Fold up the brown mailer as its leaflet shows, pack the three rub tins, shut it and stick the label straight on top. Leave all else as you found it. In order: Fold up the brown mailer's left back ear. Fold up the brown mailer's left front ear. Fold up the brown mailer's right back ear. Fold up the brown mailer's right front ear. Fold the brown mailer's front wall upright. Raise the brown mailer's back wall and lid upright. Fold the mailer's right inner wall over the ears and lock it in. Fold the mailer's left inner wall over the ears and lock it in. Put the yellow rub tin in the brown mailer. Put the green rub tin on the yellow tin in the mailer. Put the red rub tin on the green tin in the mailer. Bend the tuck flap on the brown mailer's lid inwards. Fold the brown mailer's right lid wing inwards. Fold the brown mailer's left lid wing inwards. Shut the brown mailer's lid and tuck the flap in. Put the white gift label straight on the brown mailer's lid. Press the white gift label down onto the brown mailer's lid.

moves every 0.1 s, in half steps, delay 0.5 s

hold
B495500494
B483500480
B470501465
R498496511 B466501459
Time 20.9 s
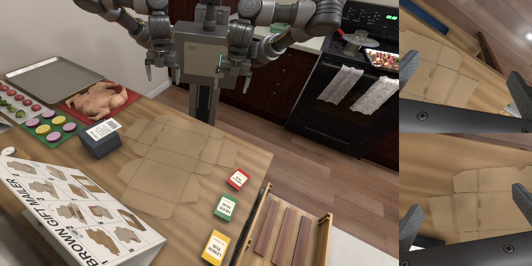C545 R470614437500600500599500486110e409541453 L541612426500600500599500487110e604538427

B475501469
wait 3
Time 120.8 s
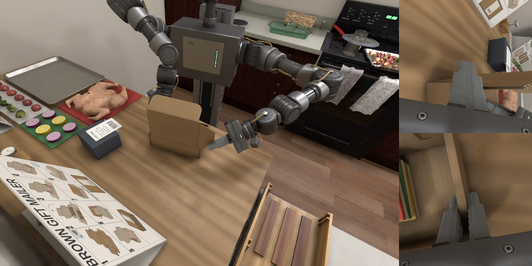C545 R468650406487588455404500528009e437548459 L520631366413542475451423542000e633593418

L432498517
L433500497
L439502481
L456504472
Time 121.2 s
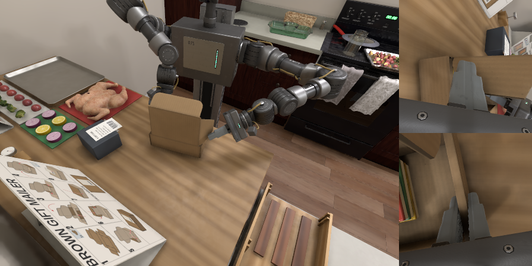C545 R468650407488588455404501528009e436548460 L517631376413542475451424542000e634592419

L474502469
L490500478
hold
hold
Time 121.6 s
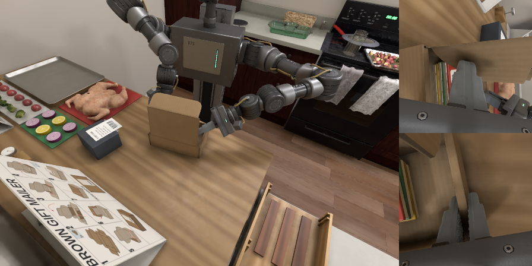C545 R467650406486588455404500530009e437548459 L505631378413542475451423542000e624592413

hold
L510498518
R501500502500498500521 L523498537e530492516
L545502559
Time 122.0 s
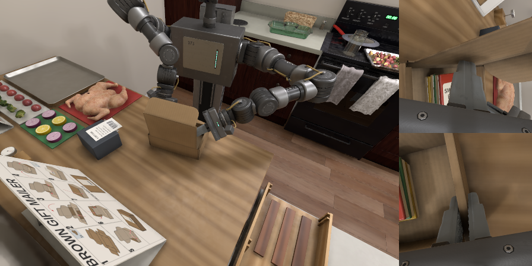C545 R468650406486588455405500530009e437548459 L500631374413542476451423542000e620592411

L558506564502502499500
L565514550509506496500
R500494500 L562520520519512492500
R499474498 L549528491528518488500
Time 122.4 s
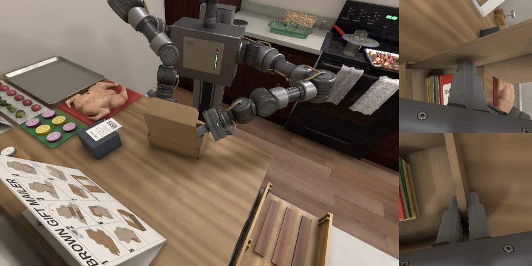C545 R468650406486588455405500530009e437548459 L501631376413542475451423542000e623592412

R499450498500500500516 L537528472531520486500
R506424498500508490500 L530526465533520485500
R516408499503520479500 L528526464533520485500
R529410497507534464500 L524528457533520485500
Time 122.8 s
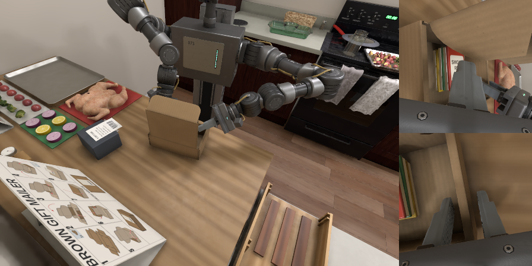C545 R468650407486588455404500529030e437548459 L513633386413544478451423540000e634592419

R539426493507542454500 L513532448530520487500
R544438490507548447500 L491538434520514491500
R544440490508548444500 L465544427511506495500
R543436492509548446500e460504513 L440540444503502498500
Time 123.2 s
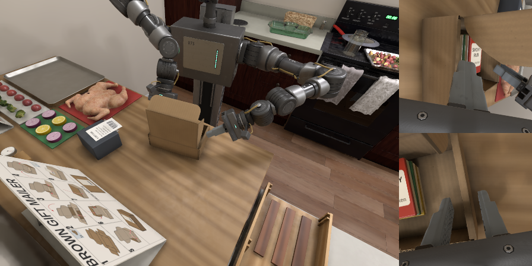C545 R469639406488589456405504532045e434541466 L520638381416554500449420530000e630591417

R545434491509550446500e465506512 L425532471
R545434491507550447500 L430520497
R546434490507548447500 L447510512
R543432488507548447500 L472502512
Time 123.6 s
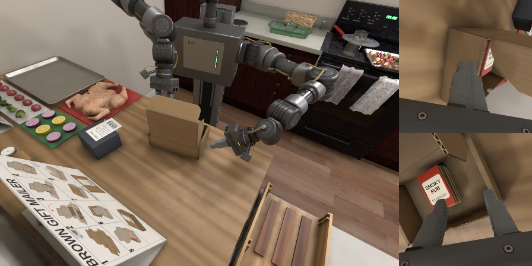C545 R476625405505592461424529558046e426540469 L521645370421558520446419522000e614591408

R544432487509548446500
R544432482506550445500
R545436470507548447500 L500500500
R542450440506536459500e516514477
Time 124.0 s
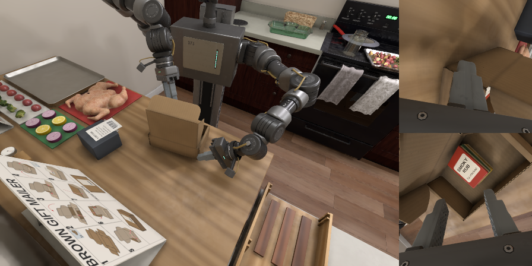C545 R485612403526588461462546580046e419542471 L508651365422558521445419521000e602595404

R538470411505522475500e546514461
R534488390501512487500e567516452
R528506392
R514526421
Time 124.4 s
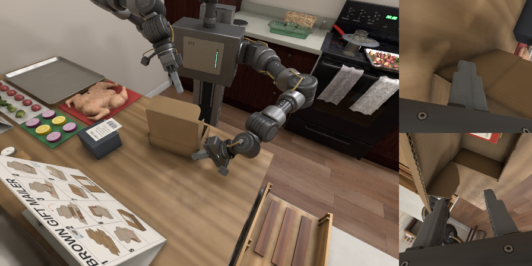C545 R495597399544576452515546587046e415546470 L506651366421558520445419522000e602595404

R501538456
R496532483
R497514495
hold
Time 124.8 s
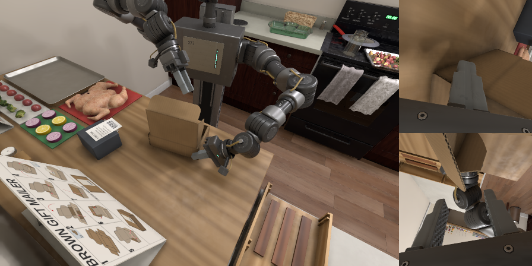C545 R501593383548572449529541586046e426549462 L506651366421558520445419522000e602595404

hold
hold
hold
R499512506498498501500 L501500504500498500500
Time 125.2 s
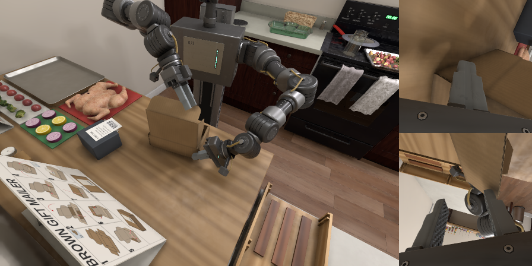C545 R502598374548571449529542586046e429553458 L506651366421559520445419522000e602595404

R502522513498496501500 L501498509
R507530532 L501498509500498500500
R512530545
R514534553
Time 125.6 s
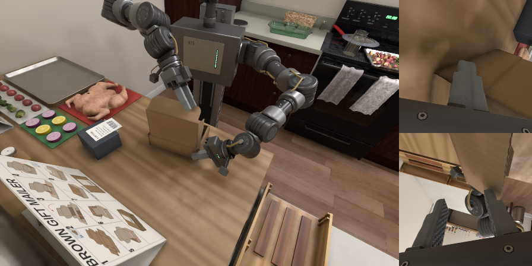C545 R502599374548571449529542586046e429553458 L506651366421558520445419522000e602595404

R514538549
R513544544e487508502
R515548543 Le500494500
R513552537
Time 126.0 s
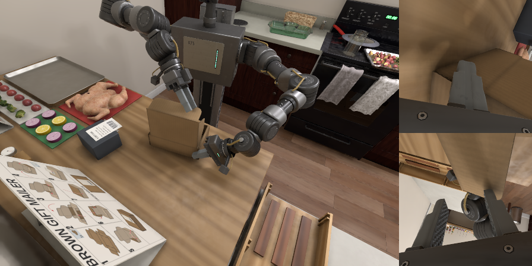C545 R503603379548571449528543586045e425555459 L506651367421558519445419521000e603595404

R511556534
R508562526
R506562520
R505560514
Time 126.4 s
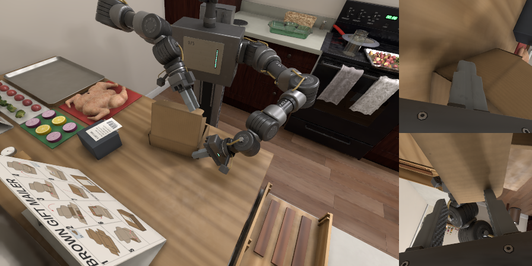C545 R506612389548571449528543586045e421556459 L506651367421558519445419521000e603594404

R502554511
R502548506497500502500
R502544506492500503500e504516492
R502538506491500504500e505512494
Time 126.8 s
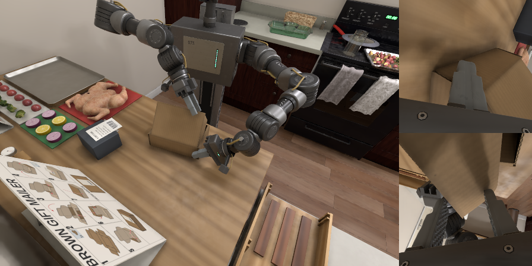C545 R508622394549571449528543586046e419562457 L506650367421558519445419521000e603594404

R503532508493500505500
R504526509507500500500
R504520509520502494500
R503516508528502491500
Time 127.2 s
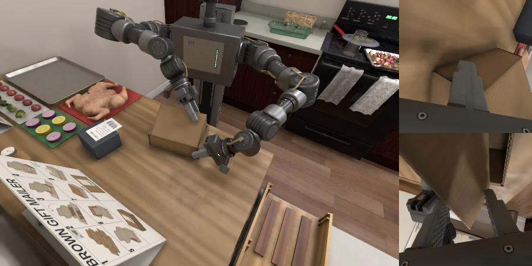C545 R509631397548570447527545585047e419567455 L506650367421558519445419521000e603594404

R502514506528500491515
R502514506526500492500
R503516508526500492500
R505518511526500492500
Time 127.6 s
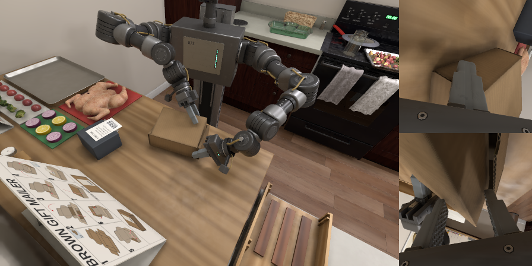C545 R509636399548571449527543586047e419569454 L506650367421558519445419521000e603594404

R503518512524500493500
R504518509
R502518506506500498500
R501512502
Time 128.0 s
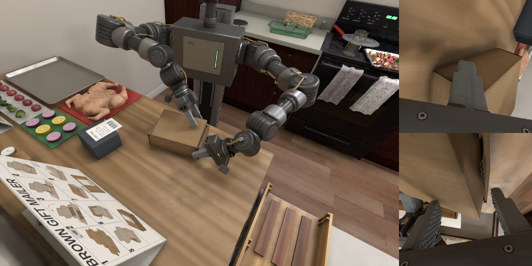C545 R510639401552576462530525592062e419572453 L506650367421558519445419521000e603594404

hold
hold
R499480498 L516492492
R492458498500500500479e499464513 L532482483
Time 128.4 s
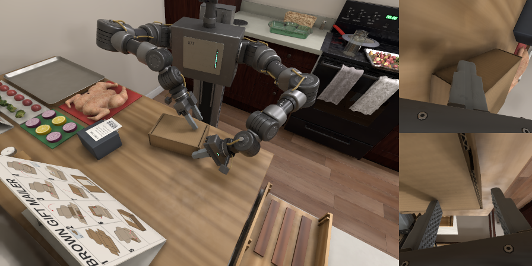C545 R511642402555578470531515594062e418575452 L506651367421558519445419521000e603594404

R458446499495506506500e480448528 L545458474
R422456502487512513500 L544442480499500498500
R390466502484516518500 L532432500493496493500
R383478502482518520500 L514442531487494485500
R380486502482518520500e444468553 L506454552481492479500
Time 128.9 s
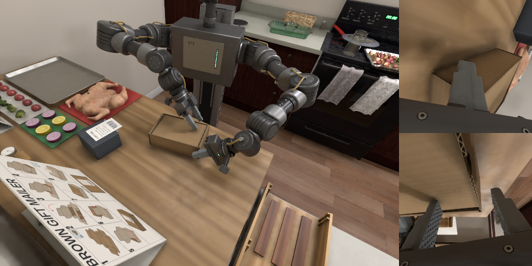C545 R510641402555578470530514594062e418573453 L508650366421559519445419521000e605593405

R383492502482518520500 L509470559479490476500
R380494502482518520500 L510474561478490474500e524438528
R377498501480520521500 L509472559479490473500e512436525
R377500501482520520500 L505472547484492480500e505444521
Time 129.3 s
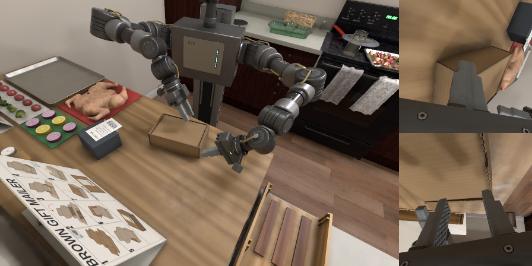C545 R494632402545580460536525590041e409565462 L515639364423561516442421522000e610584408

R379500503482520520500 L504476534488494486500e500462514
R383502502483518521500 L504486517494498492500
R383506502483518521500 L502494506
R380510502482518520500e457516544
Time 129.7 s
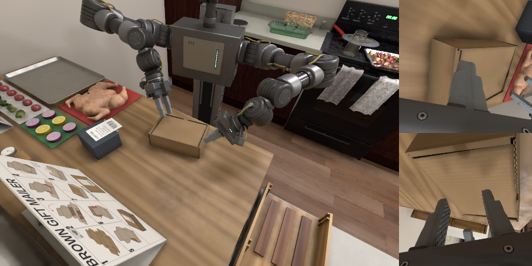C545 R471631402529578445543541581041e398561472 L517632375433574501429436528000e615572413

R384514504482518520500
R406512504484516516500
R432510503489512512500
R464504500
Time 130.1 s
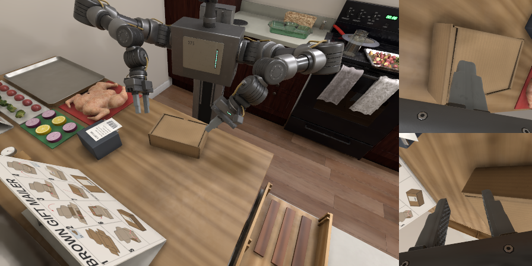C545 R444631403508572431545559567041e388562481 L518628381440580494422445530000e615567415

hold
hold
hold
hold
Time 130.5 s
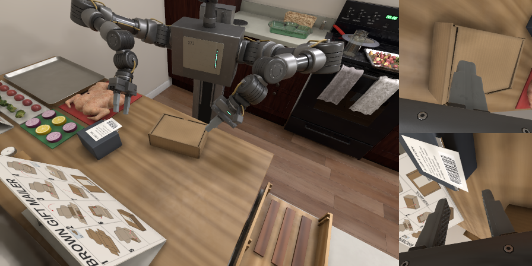C545 R426633403494565424545569556041e381566488 L518628381440580494422445530000e615567415

hold
R502500499
hold
hold
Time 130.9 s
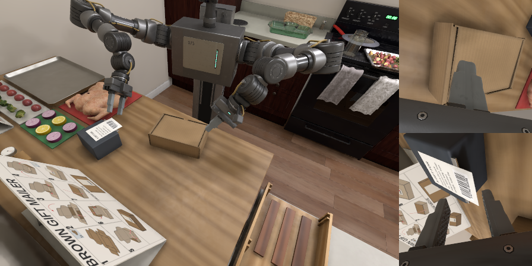C545 R423634403492564424545571555041e380567489 L518628381440580494422445530000e615567415

hold
R497512488
R494522477
R494528470
R495524472
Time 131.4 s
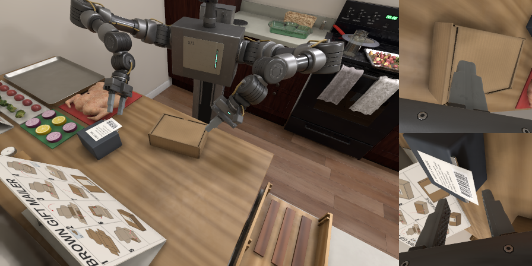C545 R423634403492564424545571555041e380567488 L518628381440580494422445530000e615567415

R496522473
R497516478498500501471
R498502487
R498486494
R499476498e505480504
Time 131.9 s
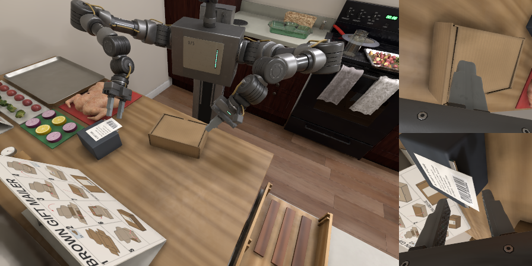C545 R422638399492564424545570555041e380571485 L518628381440580494422445530000e615567415

R499476498
R498488497500502500487
hold
hold
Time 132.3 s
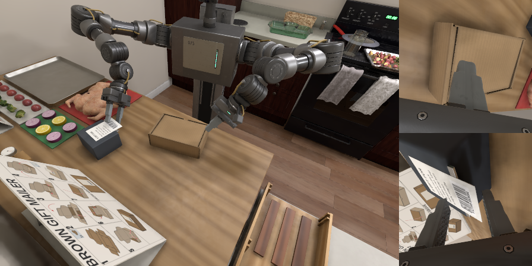C545 R422639395492564424544571555027e381573484 L518628381440580494422445530000e615567415

hold
R501492502
R502482503
R505470504
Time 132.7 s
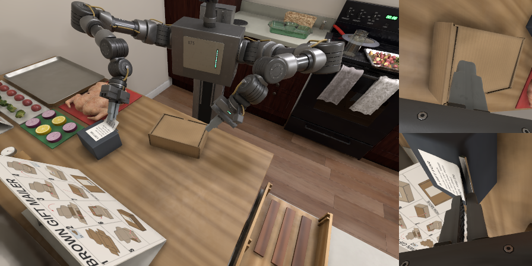C545 R422636395491564424545571554000e382570484 L518628381440580494422445530000e615567415

R505464504
R506460505
R505458507
R507450510
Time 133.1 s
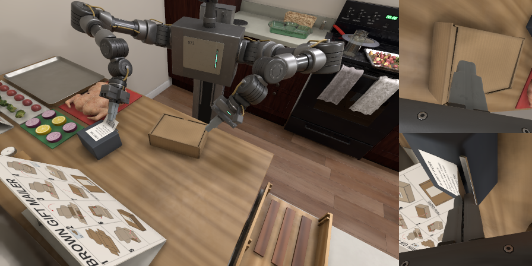C545 R422635395491564423545571554000e382569484 L518628381440580494422445530000e615567415

R508442512e509458520
R511442512e512458518
R510448510e511464517
R507462507
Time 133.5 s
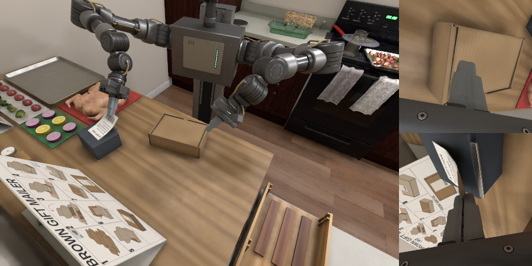C545 R423628396491564423545571554000e383565486 L518628381440580494422445530000e615567415

R503482505502500499500
hold
R500500500
hold
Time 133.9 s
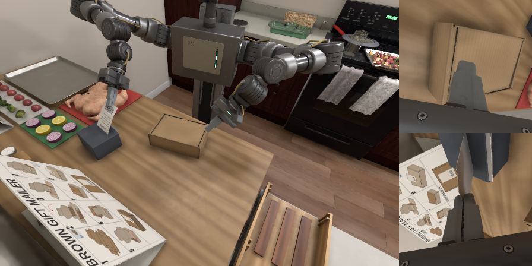C545 R425617398491564423545571554000e385557489 L518628381440580494422444530000e615567415

R503500501 L498500501
R518502509498496501500 L484500501
R541502518497490502500 L467502498
R568502529495486503500 L447504497
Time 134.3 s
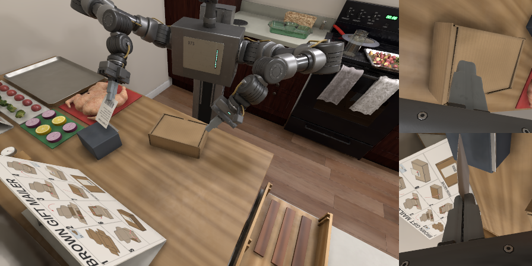C545 R425614399491564424545571555000e385556490 L518628381440580494422445530000e615567415

R589504531492482503500 L437504497
R606506520491480504500e545476462 L443504498
R610506502492480503500e557478449 L457502498
R610504488493480505500e567482442 L477502499
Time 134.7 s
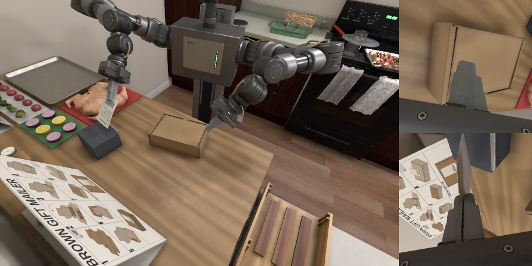C545 R427614400492564423544571555000e386555490 L516628381440580494422444530000e613567414

R613506481493480505500e568492439
R611504478493480505500e570496440
R609504479492480503500e571498444
R609504479492480503500
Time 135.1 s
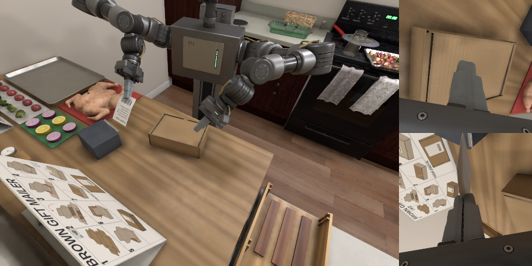C545 R447615404502559419534576556000e394551483 L504629381441580494422445530000e603567411

R603504481492482503500
R584502484495486503500
R561502487495490503500
R532500493
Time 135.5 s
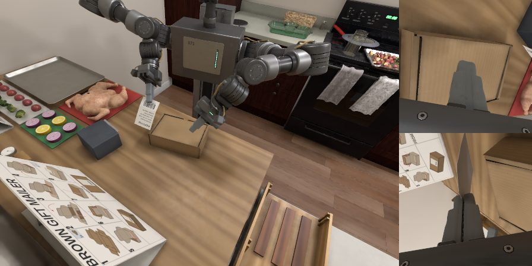C545 R470616400511555417524579556000e408550471 L503629381440580494422445530000e602567411

R512500499499496498500
hold
hold
hold
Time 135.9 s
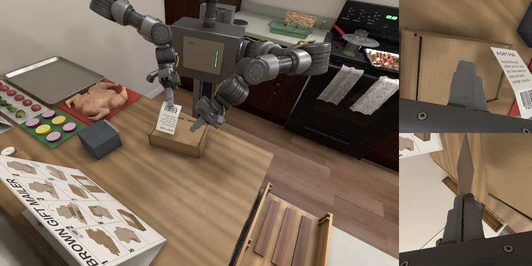C545 R486617397517553417518581555000e420551463 L503629380440580494422444530000e602567410

R496516505
R491532511
R488540511
R493532507498500501500e502512492
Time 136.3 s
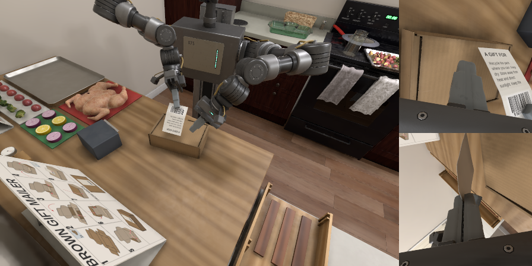C545 R488617397519552417517582555000e420552463 L503629381440580494422445530000e602567411

R498526508
R505522514 L498500501
R506522515 L485502506
R504524517 L462508511
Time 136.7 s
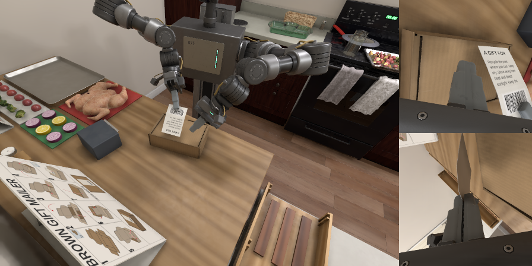C545 R487622398520552417517582555000e419555461 L503629381440580494422444530000e602567411

R504526517 L436514519
R503526515 L420518525e432498488
R505528514 L425522525
R503530512 L443526519
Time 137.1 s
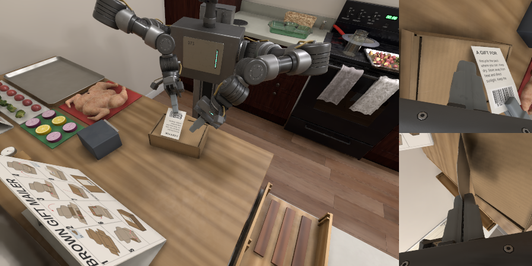C545 R487627400519551416516582554000e421556460 L502629381440580494422444530000e601567410

R503530508 L468534510
R503526505 L489536502
R501516502 L500534500
L501526502
